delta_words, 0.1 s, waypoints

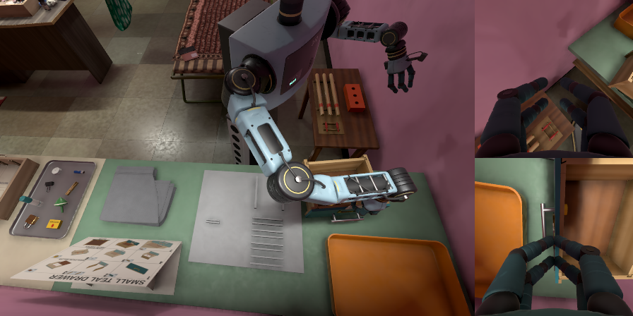R 392 777 211, -1 100 1, -6 -1 100, 0, tips 18 -5 130, 19 5 131, -19 6 130, -19 -5 130. L 654 686 684, 44 76 -47, -72 0 -69, 17, tips 19 17 131, 19 -17 131, -19 -17 131, -19 17 131. Base. Camera 947, -5 88 47, 100 6 0

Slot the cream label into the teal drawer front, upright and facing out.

R right 1 down 11 away 1 tipaway 0t500523485i500463470m500466473r500534473 L right 0 tipaway 0 close 1t500501499i500500500m500500500r500501500 B500501500
